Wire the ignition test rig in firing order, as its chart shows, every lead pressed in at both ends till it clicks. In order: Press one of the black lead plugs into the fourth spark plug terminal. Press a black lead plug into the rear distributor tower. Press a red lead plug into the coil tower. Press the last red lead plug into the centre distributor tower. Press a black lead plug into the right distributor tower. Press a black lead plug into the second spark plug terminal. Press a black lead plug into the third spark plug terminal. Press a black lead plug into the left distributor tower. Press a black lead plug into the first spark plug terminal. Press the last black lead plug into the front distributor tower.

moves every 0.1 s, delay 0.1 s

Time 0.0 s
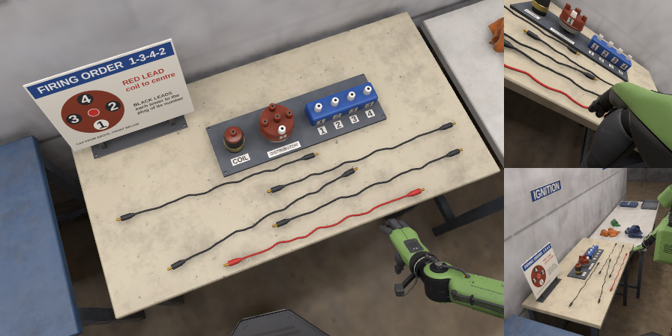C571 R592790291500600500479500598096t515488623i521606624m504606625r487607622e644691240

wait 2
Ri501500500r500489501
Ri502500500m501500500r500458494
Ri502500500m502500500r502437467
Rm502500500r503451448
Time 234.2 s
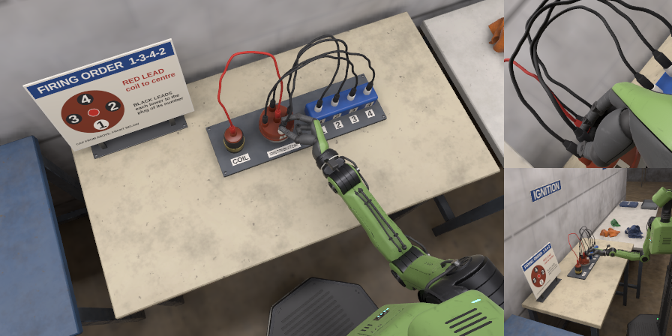C571 R522777375405510531531500595009t515535623i523559625m506560626r490544556e602786279

hold
R498502499
R500501500
R501502500
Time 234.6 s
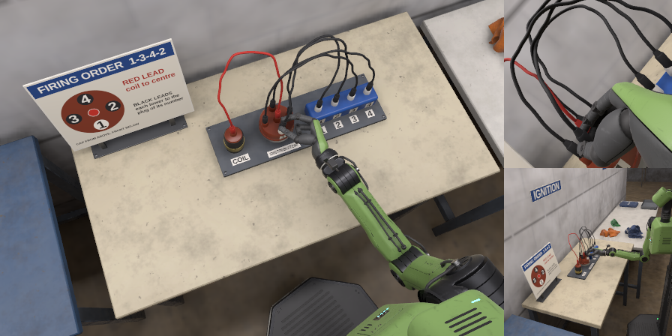C571 R522777375405510531531500595009t515535623i523559625m506559625r490544556e602786279

R501501499
R500500498
R500501498
R501502499
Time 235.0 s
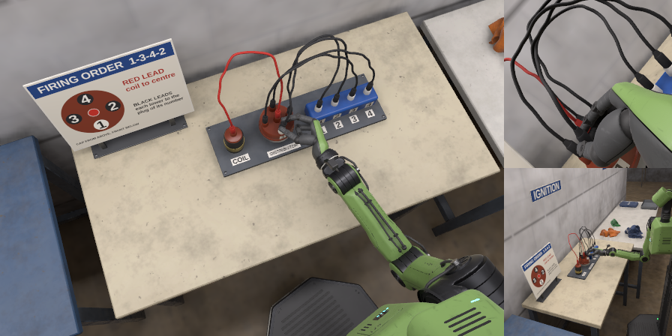C571 R522777375405510531531500595009t515535624i522559625m506559625r490544556e602786278

R501503500
R500504501
hold
R500504499
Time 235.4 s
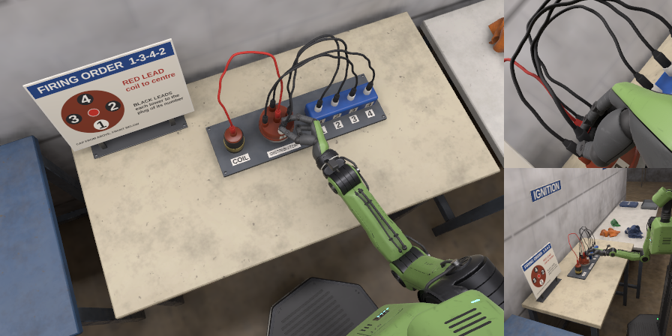C571 R522777375405510531531500595009t516535624i522560625m506559625r490544556e602786278

R501504499
R500505500t500527488m499484491
R500505500
hold
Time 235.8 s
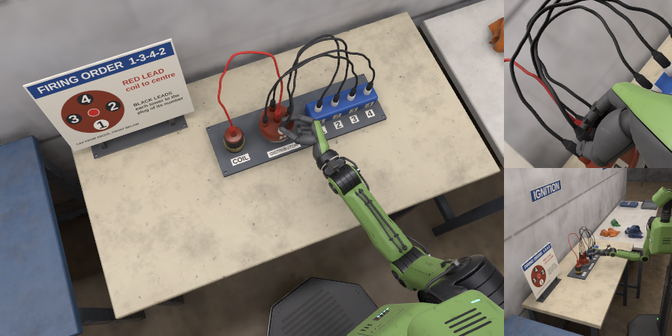C571 R522777375405510531531500595009t516535624i522560625m506559625r490544556e603786278

hold
R500505501499500500500
R499505501
R498505500t500528487i499485494m500483490
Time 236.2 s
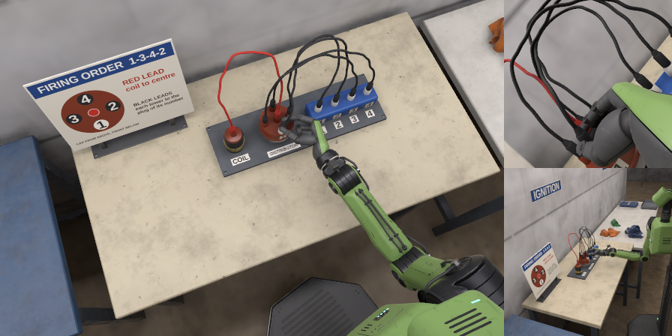C571 R522777375405509531531500595009t516535624i522560625m506559625r490544556e603786278

R497503500
R498502501
R500502502t498528488i497488496m495484492
hold
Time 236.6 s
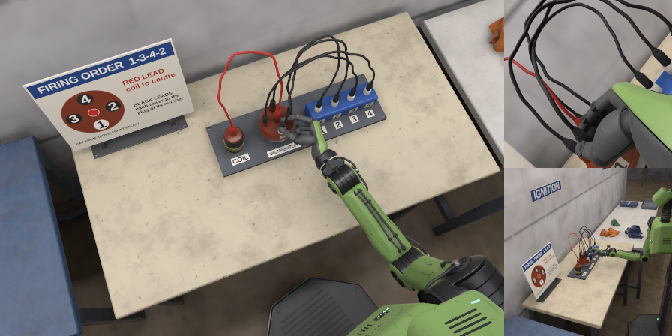C571 R522777375405510531531500595009t517534624i525558625m510558624r490544556e602786278

R500503501
R500504501t498526489i498489496m496485492
hold
R500505501t498525490i498490496
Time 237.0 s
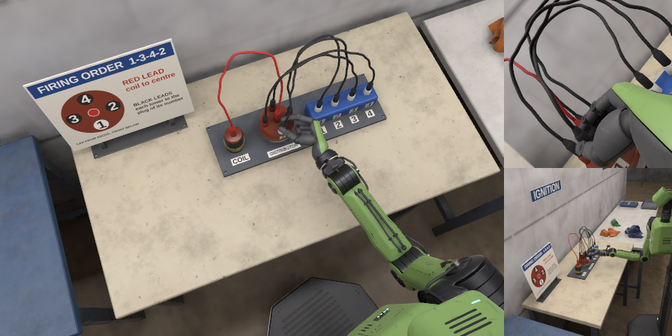C571 R522777375405509531531500595009t517534624i525559625m508559625r490544556e602786279

Rm498485493
Rt498525489
R499505501i497489495m498485492
R498503502t498526489
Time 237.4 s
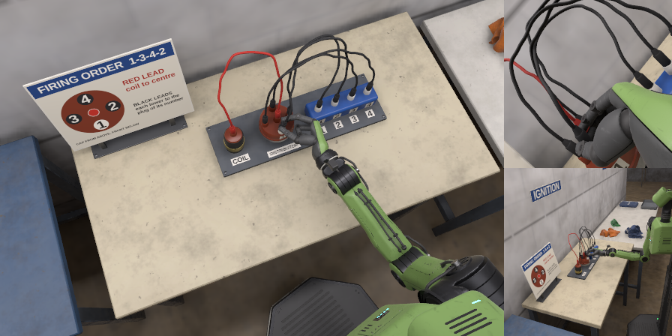C571 R522777375405509531531500595009t517535624i525559625m508559625r490544556e602786279

R499503502t498527488i497487495m497484491
R501503501t499530486i497486495m497483491
R501504501t499532484i497484494m498482490
Rt499532484
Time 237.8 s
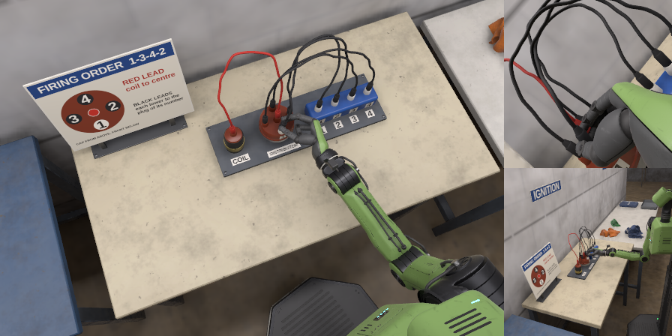C571 R522777375405509531531500595009t517535623i524560625m506559625r490544556e602786279

Rt499532484i497482493
Rt499533483i497481492
R499503500t499534483m505483491
R500502500t498534483
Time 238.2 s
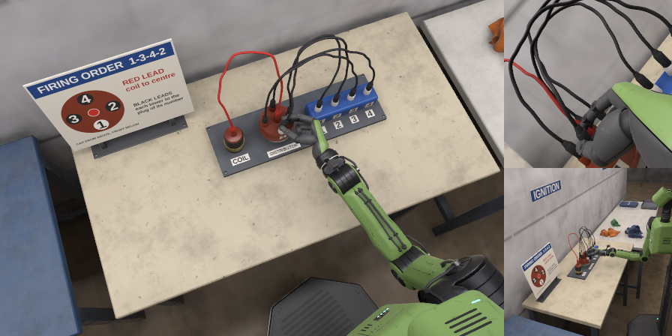C571 R522777375405509531531500595008t517536623i525560625m500557624r490544556e602786279

Rt498533483i496482492
R499501500t497532484i496483493m502483491
R500500500t497531485i496484493m502484491
R500500501t496529486i496485494m500484492
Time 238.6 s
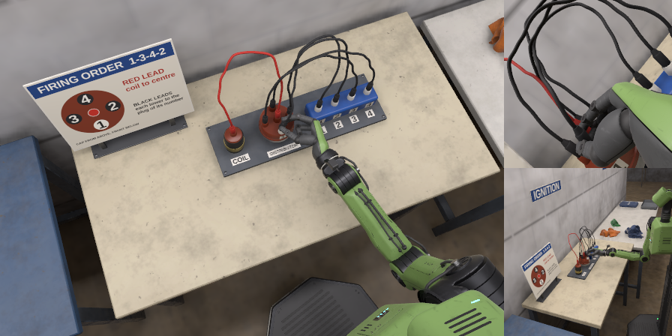C571 R522778375405510531531501595009t516535623i525559625m508559625r490544556e602786279

R500499500t497528487i496487495m497484492
R500500499t498526488i497488495
R500501499t498526489
R500503500t499525489
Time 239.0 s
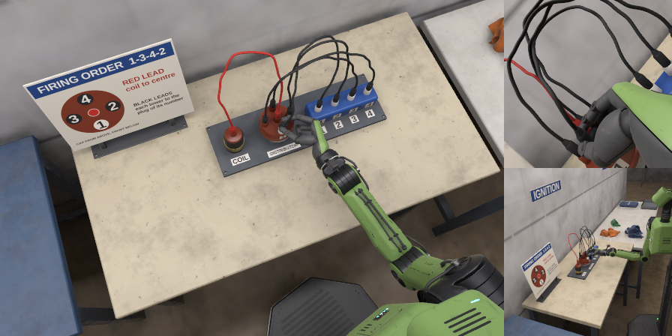C571 R522777375405510531531500595009t514535623i524559625m505560625r490544556e602786279

R500504500t499526488m500483491
R500504500t500527488i497487495
R500504500t500528487m499482491
R499503500t500529486i497486494
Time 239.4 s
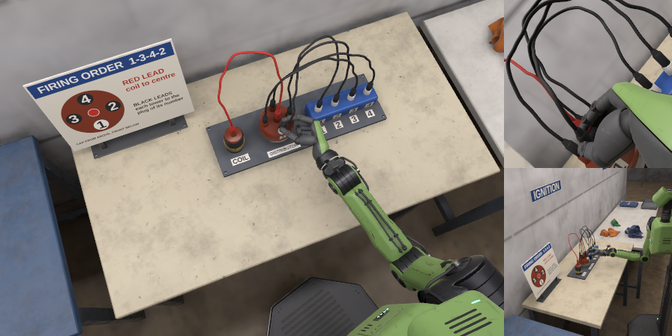C571 R522777375405509531531500595009t514535623i524559625m506560625r490544556e603786278

R499502499m500481490
Rt501531485i497484493m503480489
R498502499t502532485m502479489
R497502498
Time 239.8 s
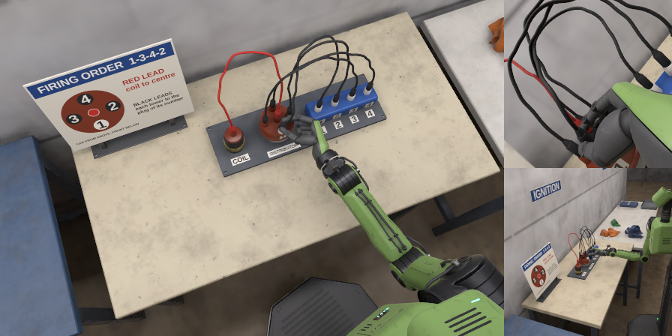C571 R522777375405509531531500595009t513535623i523559625m503560625r490544556e602786278

R498502498t502531485m501480489
R498500500t501530486i498485494m498481490
hold
R500501501
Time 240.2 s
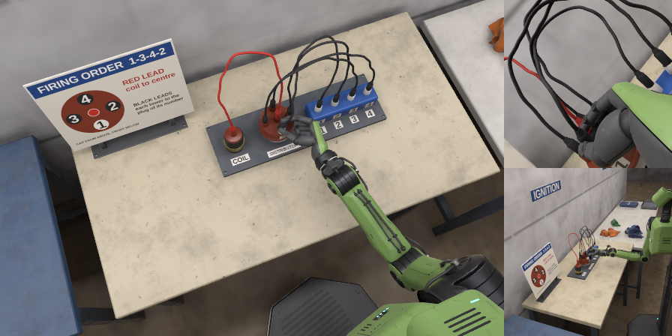C571 R521777374405510531531500595009t513535623i523559625m504560625r490544556e602786278

R500502500
R500503500t501529487i498486494
hold
R501502500
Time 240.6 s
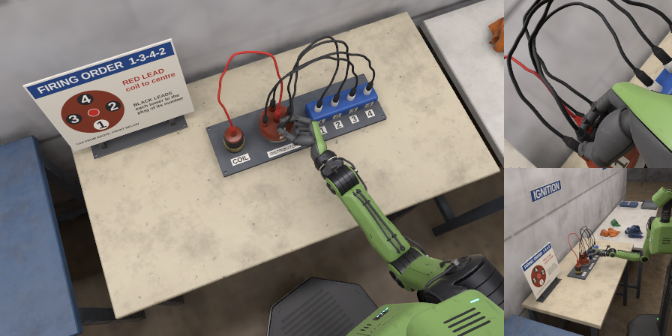C571 R521778375405510531531501595009t513535623i523559625m504559625r490544556e601786278

hold
R501502500500500501500t501528487
R501503500
hold
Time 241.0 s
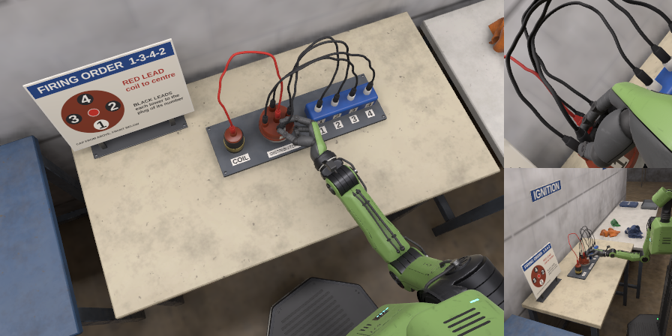C571 R521779374405509530531501595009t513535623i523558625m504559625r490544556e601786278

R501503501499500500500
R501503501499500501500
R500503500
R500502500500500501500
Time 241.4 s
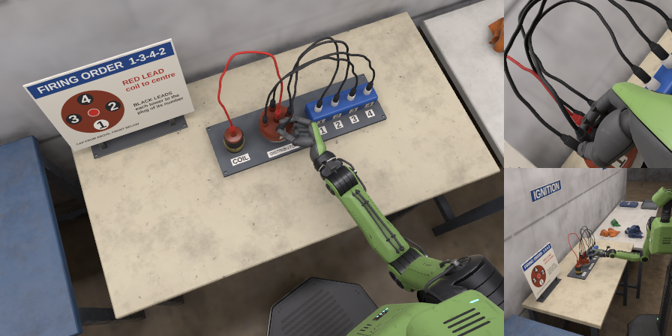C571 R521780375405508530531502595009t514535623i523559625m504559625r490544556e601786278

R501502500
R501502500499500501500
R501503500
R500504500
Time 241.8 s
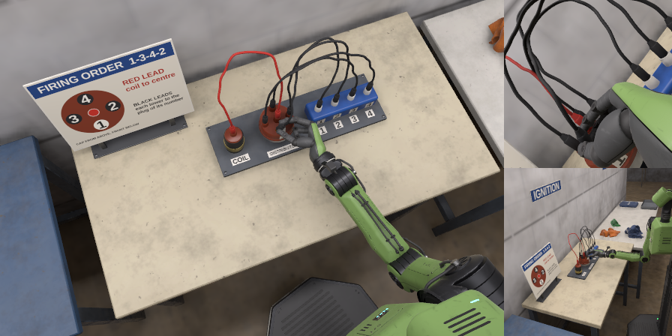C571 R521780374405506530531503595009t514535623i523559625m504559625r490544556e601786277

hold
R500504500
R500505500
hold
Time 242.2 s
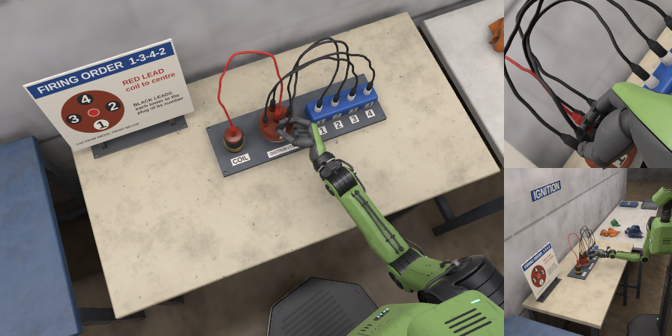C571 R521780374405506530531503595009t514535623i523559625m504559625r490544556e601786277

R500505500499500500500
R500505501
R500500501500500500500
hold
hold
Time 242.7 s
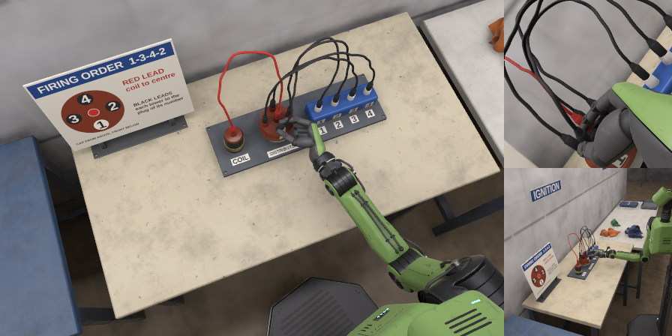C571 R521780374405506530531503595009t514535623i523559625m504559625r490544556e601786277

R500501500
hold
Rt500530486i497485494
R499499500503500497500t501534482i497482492m501480488
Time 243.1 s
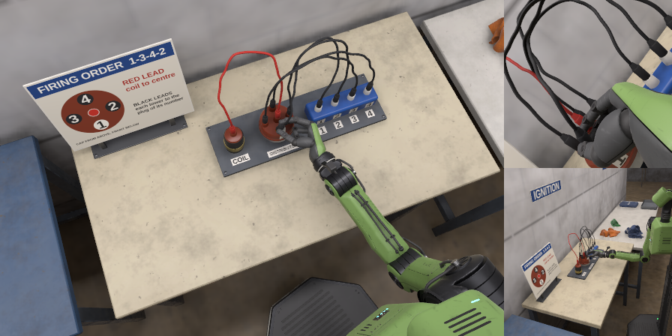C571 R520780374405506530531503595009t514535623i523559625m504559625r490544556e601786277

R498497499508499493500t501535482
R498499499508499493500
R499502499
R500506500
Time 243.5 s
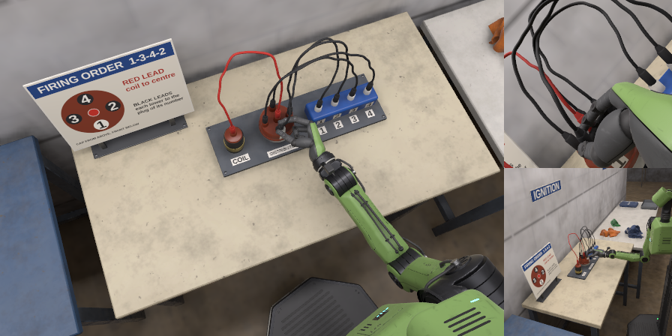C571 R520780374405510530530493595009t514535623i524558625m505559625r490544556e601786277

R500509500
R500512500
R500514500499500499500
R500514500
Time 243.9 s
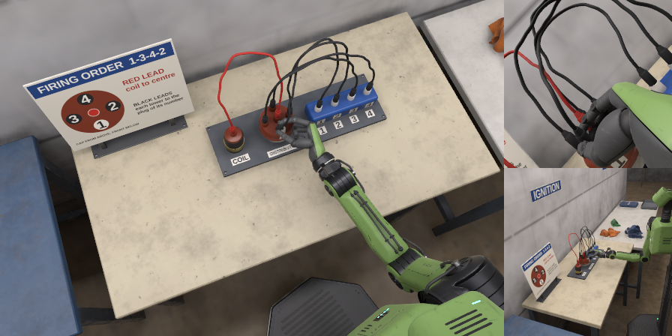C571 R520780374405509530530491595008t515535623i524559625m505559625r490544556e600786277

Rt505535481m500481490
hold
hold
R501515500
